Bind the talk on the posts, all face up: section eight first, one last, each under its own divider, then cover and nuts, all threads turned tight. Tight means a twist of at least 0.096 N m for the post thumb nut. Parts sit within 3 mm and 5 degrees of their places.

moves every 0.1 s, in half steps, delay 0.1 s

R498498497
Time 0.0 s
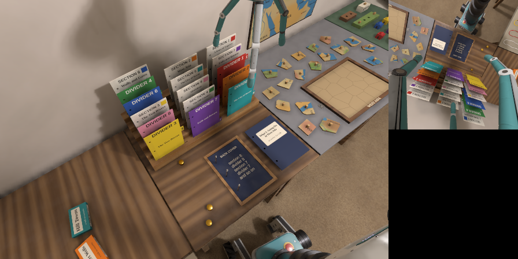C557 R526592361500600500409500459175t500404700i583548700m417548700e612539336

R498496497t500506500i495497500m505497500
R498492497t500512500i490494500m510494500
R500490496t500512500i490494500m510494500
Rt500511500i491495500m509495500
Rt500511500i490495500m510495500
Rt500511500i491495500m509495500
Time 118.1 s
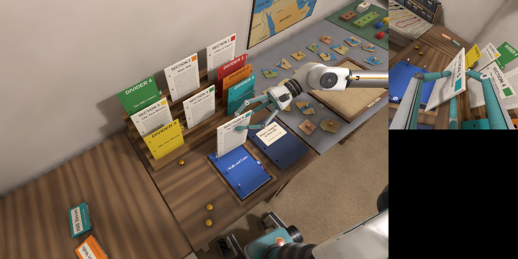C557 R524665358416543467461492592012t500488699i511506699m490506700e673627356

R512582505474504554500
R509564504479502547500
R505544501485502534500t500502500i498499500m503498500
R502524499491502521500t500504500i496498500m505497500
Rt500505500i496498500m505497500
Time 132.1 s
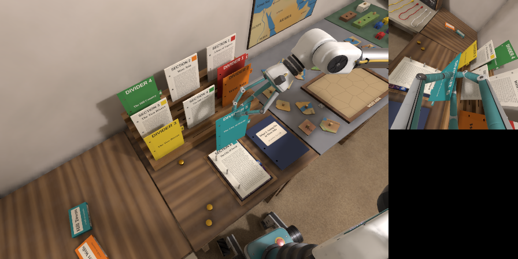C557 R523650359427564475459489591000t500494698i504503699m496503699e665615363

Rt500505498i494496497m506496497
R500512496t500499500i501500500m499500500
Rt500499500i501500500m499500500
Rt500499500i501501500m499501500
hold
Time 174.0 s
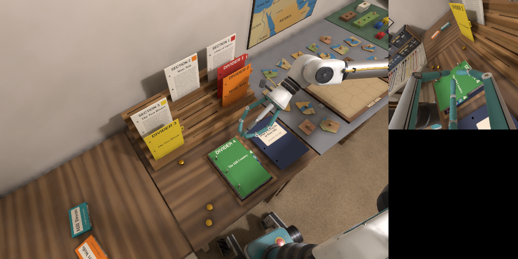C557 R530671352433562459528572563020t500484699i514508700m486508699e665616363

R373398504565458529500e395468547
R366404508563460528500e386468543
R358414515559462526500e374472538
R352434524551466524500e366480532
R348452533544470521500e365486523
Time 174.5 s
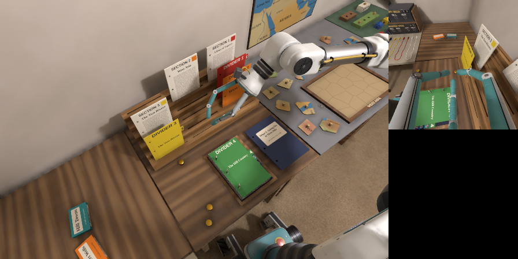C557 R500649355431565469488533594020t500484699i514508700m486508699e641610373

R346466538541474518500
R346472541538478517500
R348476542535480517500
R355478540534480515500
R380482533529484513500
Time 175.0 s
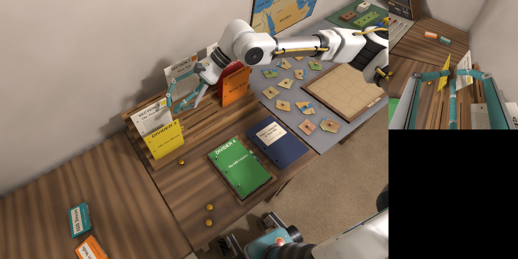C557 R471641363428564473468505595020t500484699i514508700m486508699e610608376

R414486522522488510500
R451492512
hold
hold
hold
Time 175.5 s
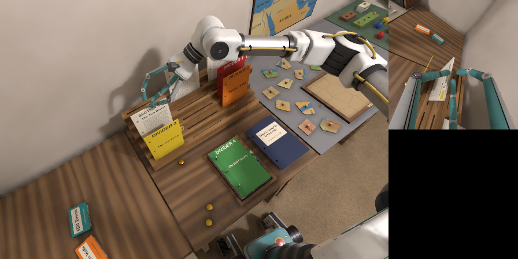C557 R450639369426563476459487590020t500484699i514508700m486508699e594607373

R500498496
hold
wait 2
R500512496e498502501
R500524496
R499538494
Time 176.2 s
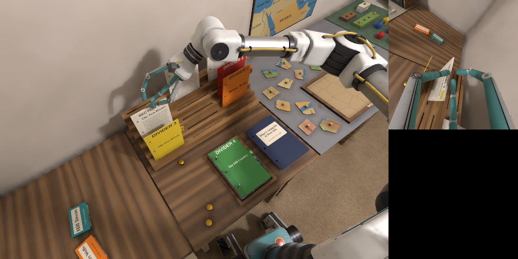C557 R450639369426563476459487590020t500484699i514508700m486508699e594607373

R497540495
R499538494
R500530496t500502500i497499500m502499500
R501518497t500504500i495498500m504498500
Rt500504500i495498500m504498500
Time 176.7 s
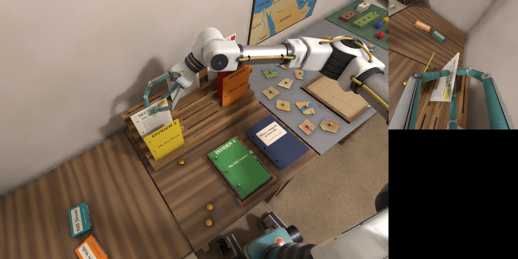C557 R450647368426563476459487590017t500485699i513507700m487507699e594611373

R498502497t500504500i495497500m504498500
Rt500504500i496497500m504498500
Rt500505500i495497500m504498500
Rt500499500i495497500m504497500
Ri495496499m504496500
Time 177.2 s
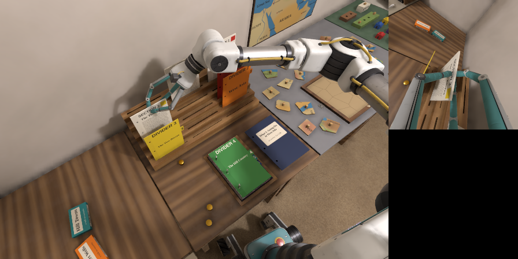C557 R450648368426563476459487590006t500490700i507505700m492506700e594612373

Rm505496500
Rt500508498i493495497m507496497
Rt500519493i480488489m519489489
Rt500527489i468481481m530483482
R499494498t500527488i466479479m532481480
R501476497i467480480
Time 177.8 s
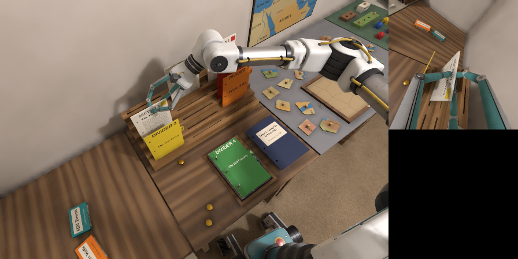C557 R450648368426563476459487590000t500491699i503503699m496503699e594612373

R501450497
R500412496m531481481e496452500
R500378496e487434498
R498354497e485422495
R500346496e483422491
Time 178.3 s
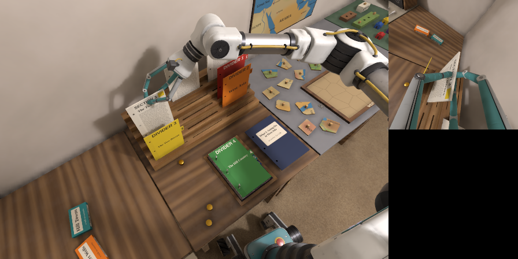C557 R450634368426563476459487590000t500492698i503503699m496503699e594606373

R506348494e487422489
R521356492
R562390487
R606430483
R639468480e630502521
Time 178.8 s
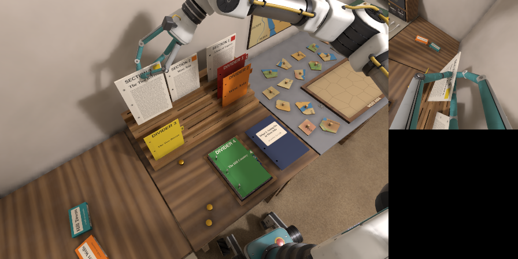C557 R455606367426563476459487590000t500492698i503503699m496503699e594590372

R654484478e643508516
R656494474e647510507
R655498472
R652500472
R653500473
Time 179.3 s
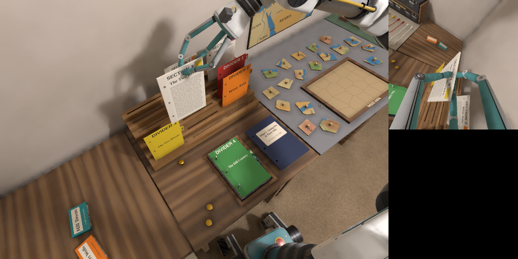C557 R484603364425562477460486591000t500492698i503503699m496503699e623591375

R653500473
R649508474e641522460
R625540476e626530457
R594576483498498497500e606540459
R553610488
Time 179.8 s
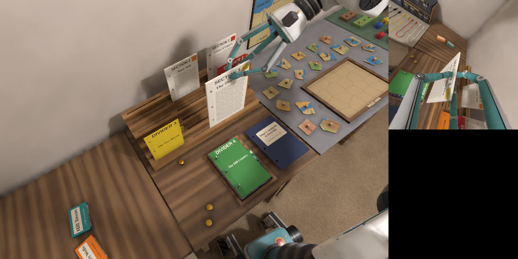C557 R518606359425563477460486591000t500492698i503503699m496503699e653595369

R524628493496498498500
R506636494496498498500
R500638496496500498500
R500630496498500497500e521550488
R500620496e516544488
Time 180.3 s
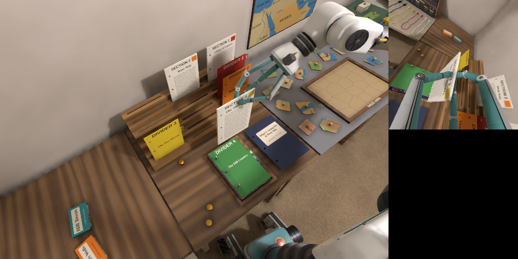C557 R523634358427563474459489591000t500492698i503503699m496503699e663607364

R499592494e513532490
R500566496
R500544496
R501534497t500520492i475484486m524485487
R499522498t500507497i491494496m508495496
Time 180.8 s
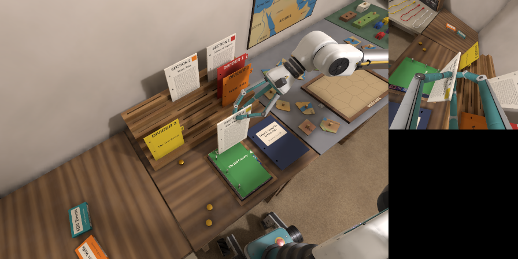C557 R523651358427564474459490591000t500492698i503503699m496503699e665614363

Rt500499500i501500500m499500500
Rt500499500i501500500m499500500
Rt500499500i502501500m499501500
Rt500499500m499501500
hold
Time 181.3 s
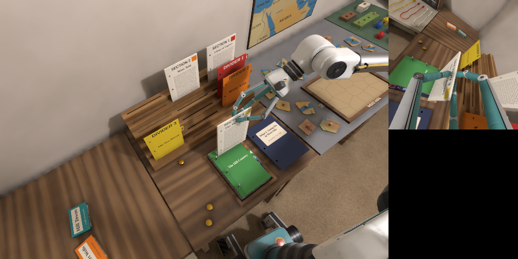C557 R523653358427564474459490591006t500488699i505505700m493505700e666615362

hold
R498500497498500501500
R501508497497500506500
R503520498492500514500
R509542499485500530500
R513562502478500543500
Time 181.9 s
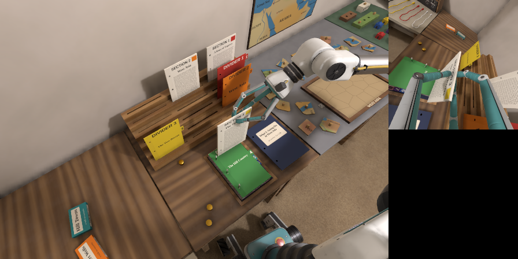C557 R523654358425561473459490591007t500488699i506505700m493505700e667617361

R515580505475502552500
R516588507472502555500
R513588506471504558500
R510582506472504555500
R508564502479502547500
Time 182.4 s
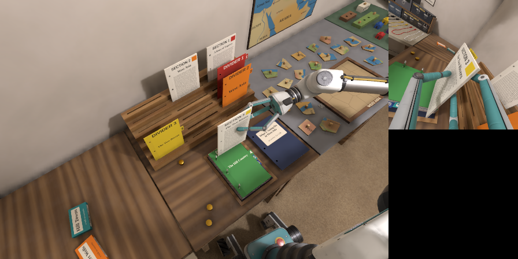C557 R525669359409522465463494593007t500488699i506505700m493506700e675634352

R507546500485502534500t500501501i498497500m502497500
R503524498t500503501i496496500m504496500
R501510497496500509500t500504501
R498502497499500503500t500505498i493495496m506496497
Rt500515493i480488489m518489490
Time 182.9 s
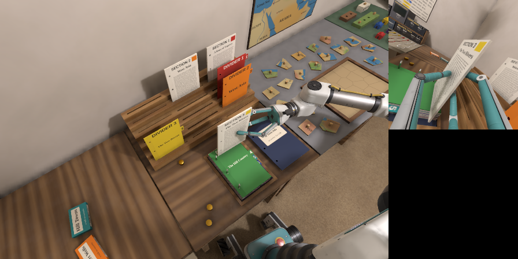C557 R526675359406501465465495594004t500489701i505504701m495504700e672651344

Rt500524488i469481481m529483482
Rt500526488i467480480m532481481
hold
R501498497
R502490496494500494500e506500494
R505484493484500488500e511498491
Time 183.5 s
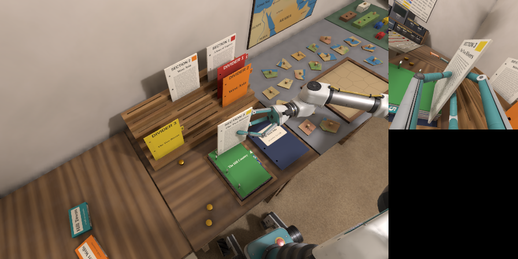C557 R526676359406501465465496594000t500491698i504503699m497503698e672651344

R509490483465500476500e519492489
R513498474447502464500e522474499
R516508468434502455500e523458508
R518512467427502450500e519448517
R518516467426502448500e514448520
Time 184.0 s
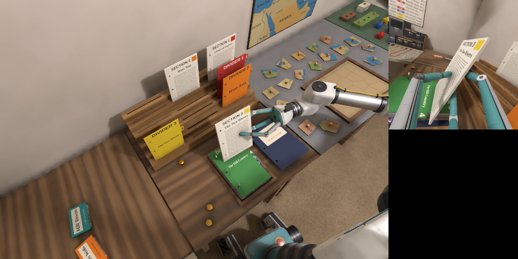C557 R528675356407507464466521592000t500491698i504503699m497503698e676648343

R518516467423502447500e508452521
R518516467423502447500e502458520
R519514468423502447500e497466518
R516516468426500448500e492472518
R513516467427500450500e489476520
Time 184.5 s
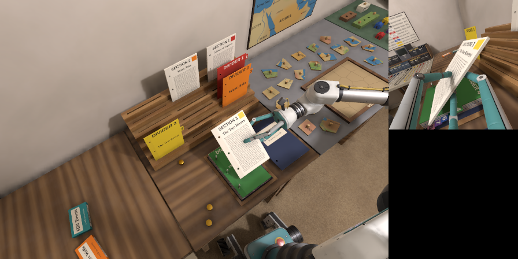C557 R533680349412521457489578562000t500491698i504503699m497503698e677638348

R501518462433500453500e481486523
R488518459442502460500
R476522463462500474500
R474526471480500486500
R481520483
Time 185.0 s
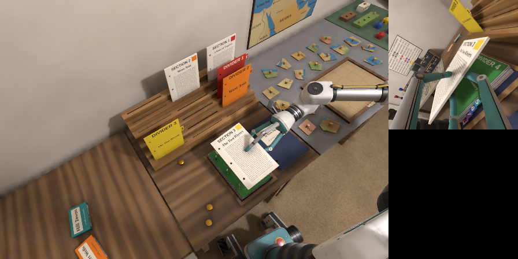C557 R533685341420526446517596521000t500491698i504503699m497503698e673636352

hold
hold
hold
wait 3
R499502498499502498500
R499510498498502497500
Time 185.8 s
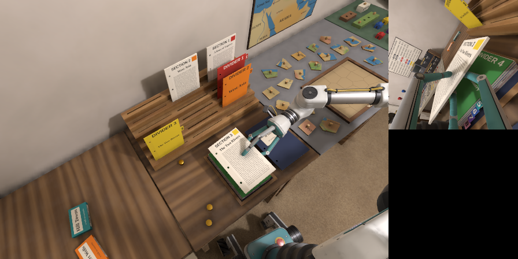C557 R531688339420526446519597518000t500491698i504503699m497503698e671638353

R501514497499504494500
R500516496499504494500
R500514496
R498512497
R496510498
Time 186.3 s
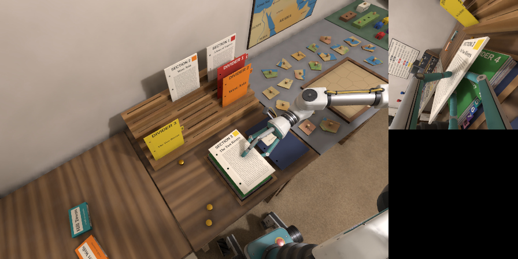C557 R531691339420528447522596517000t500491698i504503699m497503698e671638353

R495508496
R497510495
R498512497
R499514498
R499514498
